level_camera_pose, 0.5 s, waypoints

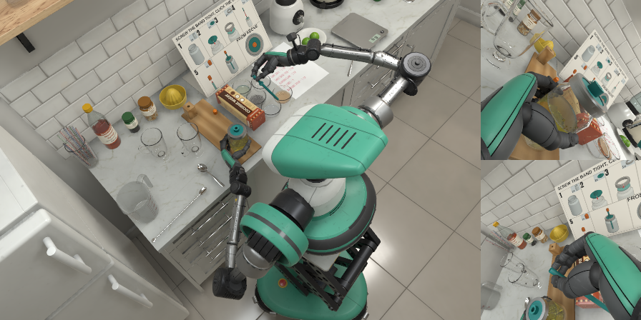R -70 1039 968, -72 44 -53, -53 14 84, 4, tips 14 35 124, 23 55 125, 7 54 126, -10 43 56, -22 41 51. L -159 1241 833, 44 8 89, 90 -1 -44, 72, tips 15 -5 124, 21 -91 126, 4 -92 125, -13 -93 122, -27 -91 109. Base. Camera 2229, -11 85 51, 99 12 0
R482760492428544447447514584004t500500500i500500500m500500500r500500500l500500500 L460810458544508589590499456072t500500500i500500500m500500500r500500500l500500500 B500500500

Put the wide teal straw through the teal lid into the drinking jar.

R460746460437501423423492563000t501519493i499492497m499490495r500499500l501499501 L460810458544508589590499456057t500461493i499518500m501511499r500506501l500504501
